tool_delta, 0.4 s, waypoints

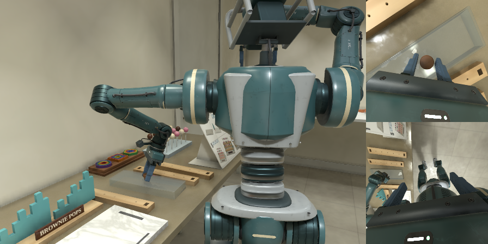R 292 25 1108, 0 100 0, 98 0 -17, 110. L -164 476 1107, -36 92 -13, -34 0 94, 43. Base. Camera 527, 0 21 98, 100 2 0

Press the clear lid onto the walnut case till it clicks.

R500500499 L500500500500500501476 B500500500
